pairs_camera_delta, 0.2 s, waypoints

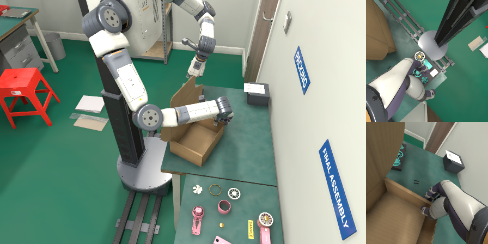R 170 4 1221, -17 68 72, 52 -56 65, 14, tips 15 31 124, 21 60 125, 4 60 125, -13 58 122, -28 59 110. L 50 -279 1329, -4 -6 100, 38 -93 -4, 48, tips 15 -15 124, 24 -78 126, 6 -78 125, -10 -40 66, -22 -39 59. Base. Camera 965, 1 -68 -73

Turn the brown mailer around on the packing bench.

R: position x=+0 y=+0 z=+0 grip=-7 thumb thumb_x=+0 thumb_y=+4 thumb_z=+0 index index_x=+0 index_y=-4 index_z=+0 middle middle_x=+0 middle_y=-4 middle_z=+0 ring ring_x=+0 ring_y=+1 ring_z=-1 little little_x=+0 little_y=-6 little_z=+0 | L: position x=+0 y=+0 z=+0 grip=+1 thumb thumb_x=+0 thumb_y=+0 thumb_z=+0 index index_x=+0 index_y=+0 index_z=+0 middle middle_x=+0 middle_y=+0 middle_z=+0 ring ring_x=+0 ring_y=+0 ring_z=+0 little little_x=+0 little_y=+0 little_z=-1 | base forward=+0 left=+0 turn_left=+0.0
